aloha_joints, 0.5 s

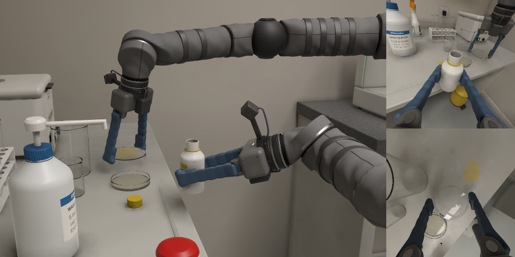R joints 89 11 -95 39 -127 96 -145, 758 -185 43, 18 -13 -98, -57 -82 0, 96. L joints 65 36 -91 121 18 -81 -72, 601 30 73, 90 -29 -34, -31 -95 0, 41. Camera 600 792 384, -1 -96 -28, -100 1 0
[1.141, 0.628, -1.584, 2.117, 0.321, -1.417, -1.254, 0.33, 1.557, 0.194, -1.664, 0.683, -2.215, 1.681, -2.532, 0.77]

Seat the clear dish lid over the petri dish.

[1.141, 0.629, -1.584, 2.118, 0.321, -1.417, -1.254, 0.28, 1.566, 0.148, -1.670, 0.887, -2.349, 1.709, -2.284, 0.73]
